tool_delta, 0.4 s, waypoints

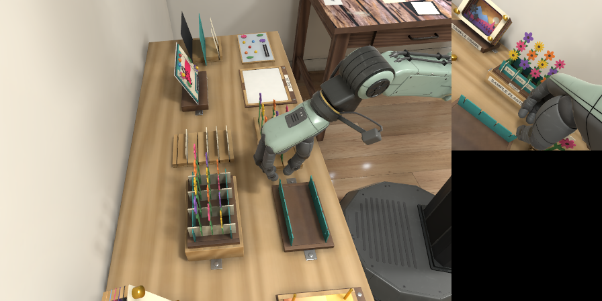R 90 555 422, -6 100 0, -99 -6 -12, 13, tips 19 40 149, 30 72 150, 9 72 150, -13 48 79. Base. Camera 658, -4 75 66, 100 6 0

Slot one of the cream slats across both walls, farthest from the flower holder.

R401615507501500504500t500500500i500500500m500501500r500500500 B500500500
